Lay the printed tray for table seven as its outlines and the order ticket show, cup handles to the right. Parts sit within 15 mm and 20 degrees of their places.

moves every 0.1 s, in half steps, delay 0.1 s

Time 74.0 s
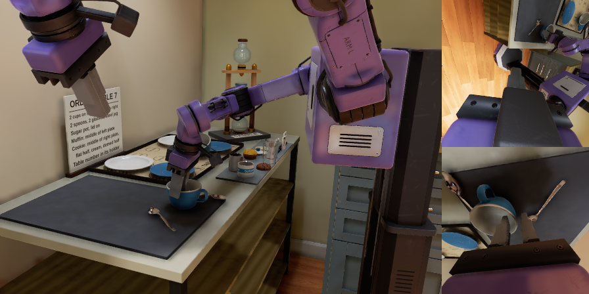C516 R472603496479596518468511406026e513550564 L457528389515585551534447577000e530479382

hold
R500500500500500500474
hold
hold
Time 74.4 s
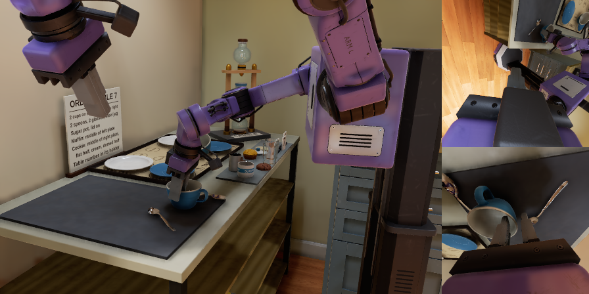C516 R472604496479596518468511406007e514551564 L457528389515585551534447577000e530479382

hold
R500496500
R500482500
R500464500
R500440500e490470504
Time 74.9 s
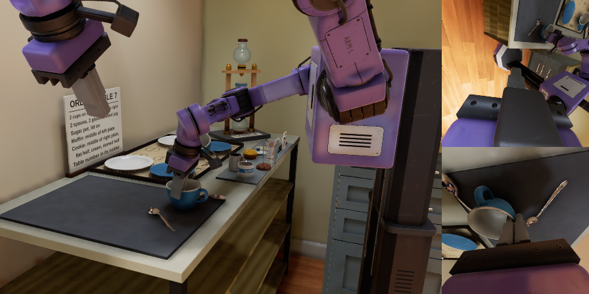C516 R472603496479596518468510406007e513550564 L457528389515585551534447577000e530479382

R502428501e488464504
R500440500e490470502
hold
R500486500
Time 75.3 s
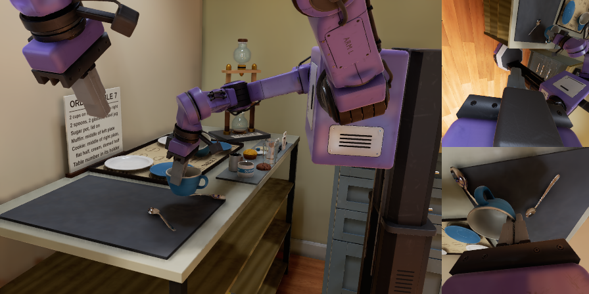C516 R472593496479596518468510406007e512545565 L457528389515585551534447577000e530480382

hold
hold
hold
R502498512500492500500
R500496526500484500500
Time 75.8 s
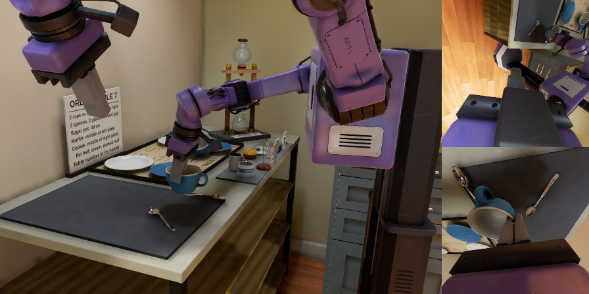C516 R472592496479596518468510406007e512545565 L457528389515585551534447577000e530480382

R496496550502472501500
R497494570502462501500e528520574
R495494585503454499500
R497494590501448498500
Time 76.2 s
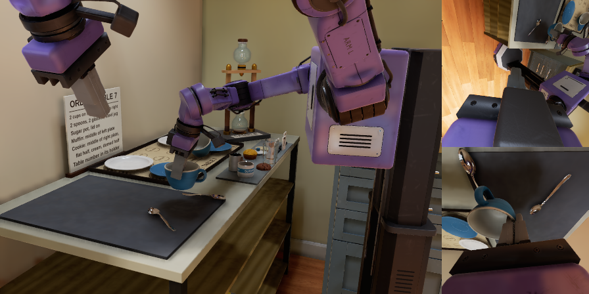C516 R471592503476596514483510402007e514546572 L457528389515584551534447577000e530480382

R496494592501448498500e552522593
R497494590503448499500e556520588
R497494590502448501500
R495494589502448501500
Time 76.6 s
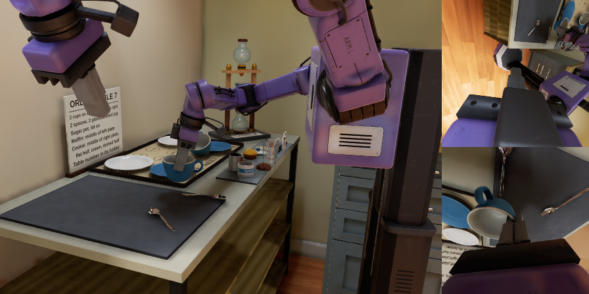C516 R471591518473596506512510401007e522550587 L457528389515584551534447577000e530480382

R496494592502448501500e564506576
R496494592503448499500e565502573
R497494590503448499500e566500566
R497492590503448499500e565494562
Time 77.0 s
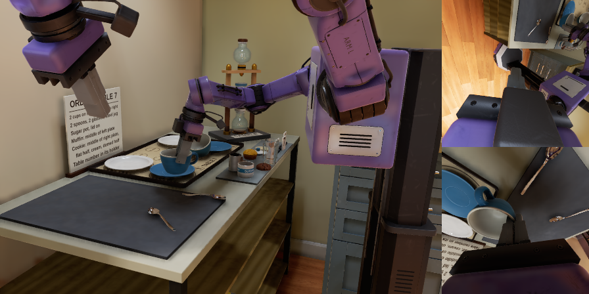C516 R470591532472596498540510409007e532551599 L457528389515584551534447577000e530480382

R497492590502448501500e567492558
R499492591502448501500e562490550
R499494591502448501500
R499492591502448501500
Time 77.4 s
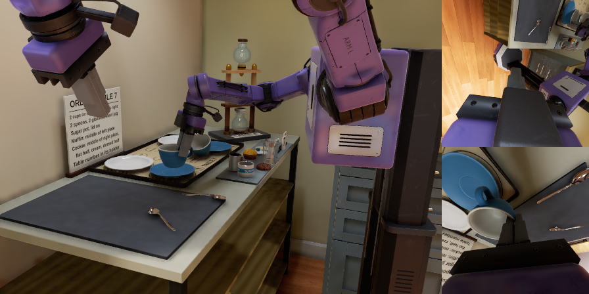C516 R470590548475596490567510427007e545550610 L457528389515584551534447577000e530480382

R499494591502448501500e550468540
R499496591502448501500e546464536
R500512584502450501500e542476528
R500530574501452503500e534494516
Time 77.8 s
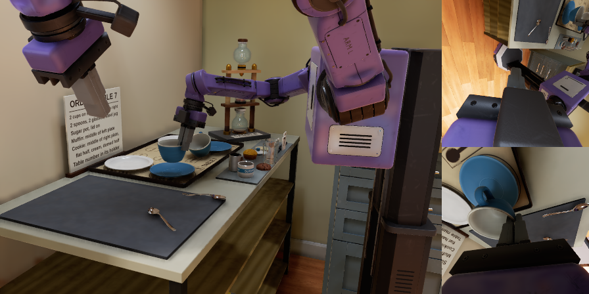C516 R470590562479596483585510449007e552545616 L457528389515585551534447577000e530480382

R499542554501464503500
R499540534
R500526515
R502512505502498501500
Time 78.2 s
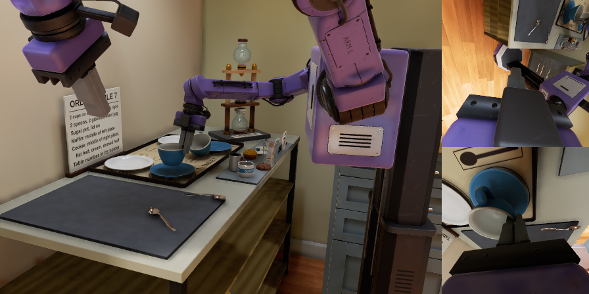C516 R469596569481596480592510463007e555546617 L457528389515585551534447577000e530480382

R502502501
hold
hold
R500514500499498502500
R500528500
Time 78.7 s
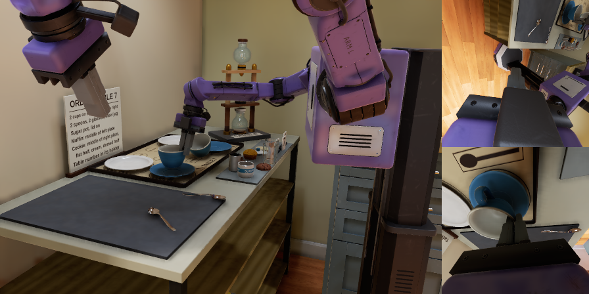C516 R470597570481596480592510463007e556546617 L457528389515585551534447577000e530480382

R500536500
R500532500500500500513
R500518500
hold
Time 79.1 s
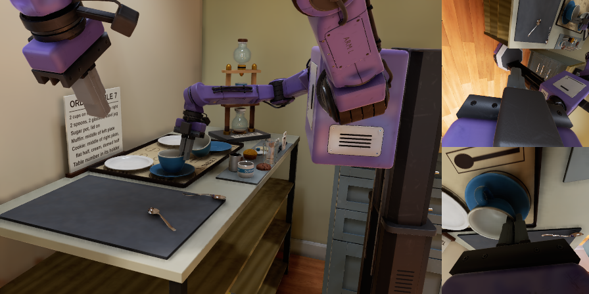C516 R469602570481596479593511464020e556548616 L457528389515585551534447577000e530480382

hold
hold
hold
R501488503
R504470500500498500500
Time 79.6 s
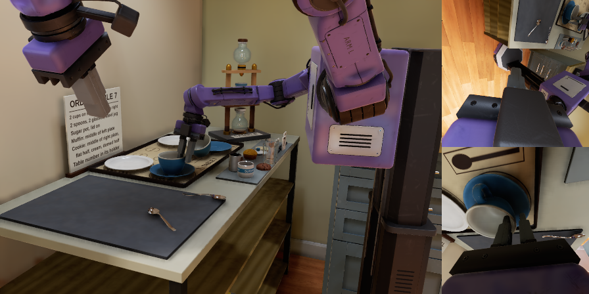C516 R470602570481596480593510464020e556548616 L457528389515585551534447577000e530480382

R504446484502492501500e491490501
R506432459506484500500
R503448419511472500500
R500476385515464500500e426514458
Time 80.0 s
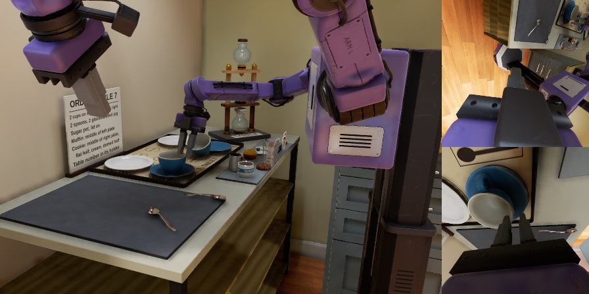C516 R470594565482596481595512471020e553546616 L457528389515585551535447577000e530480382

R497502362516458498500e412528440
R494514352516456498500e405532426
R495516351516454498500e404530414
R496516349516454498500e407524407
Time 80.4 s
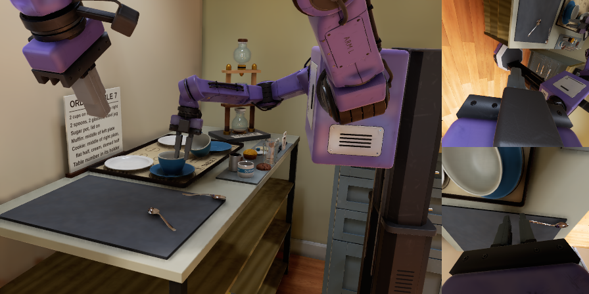C516 R470594545487598485599512492020e543550609 L457528389515585551534447577000e530479382

R498516350514454497500e410516400
R495516351514454497500e415512391
R497518351512454496500e423508383
R497516351512454496500e431508374
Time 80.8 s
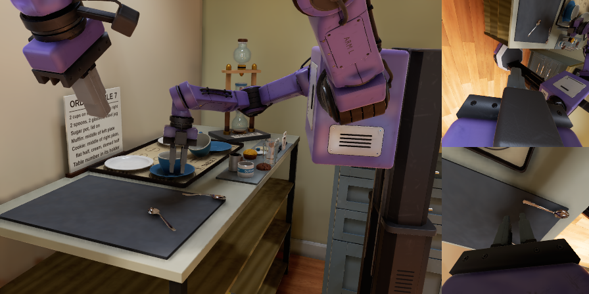C516 R469597521492599491598510518020e527553593 L457528389515585551535447578000e530480382

R497516351510454496500e439500366
R497516351510454496500e448498359
R496516353511456494500e459494353
R495514361509458495500e472492354
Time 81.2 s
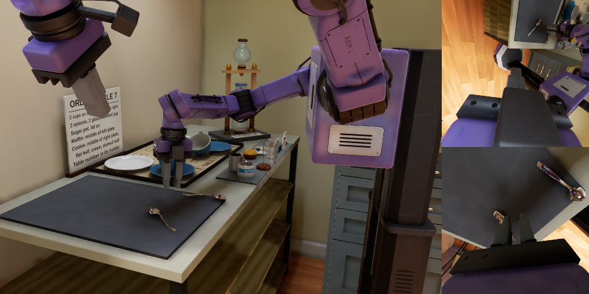C516 R468600497497600496590505543020e517553572 L457528389515585551534447578000e530479382

R497512388506466496500e485490381
R498508421503476497500e494492415
R500504459
hold
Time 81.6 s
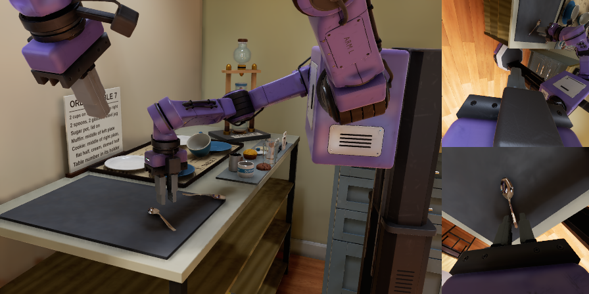C516 R467602479500600500580500560020e513551550 L457528388515585551534447577000e530480382

hold
hold
hold
R500500500500500500500
hold
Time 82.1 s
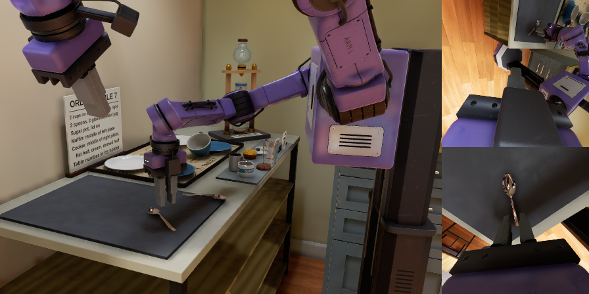C516 R467602479500600500580500560020e513551549 L457528389515585551534447577000e530480382

hold
R498520499
R496538498500502500500
R498560499
R498566499500502500500e513528490
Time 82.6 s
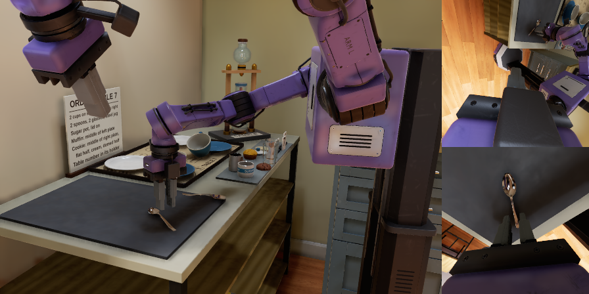C516 R467605479500600500580500560020e513552549 L457528389515585551534447577000e530480382

R500560500500502500500e514528493
R500542500
R500522500
hold
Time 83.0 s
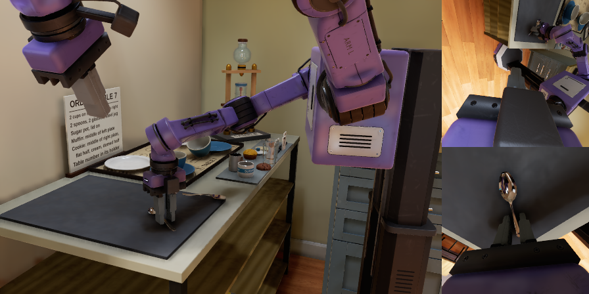C516 R467614478500600500581500559020e515556547 L457528389515585551534447577000e530480382

hold
R500502500500500500480
hold
hold
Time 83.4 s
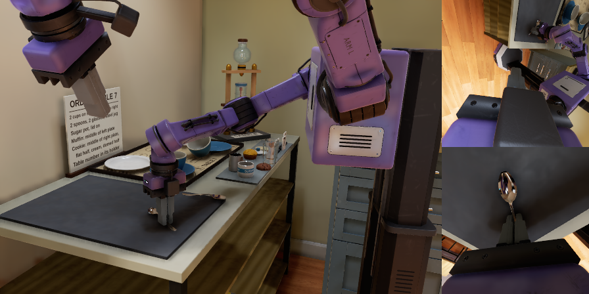C516 R467615478500600500581500559006e515556547 L457528389515585551534447577000e530480382

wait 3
R499486502
R501466503
R501432509500498500500e490476520
R502408522500496500500e486468533
R503412560500490500500e490476565
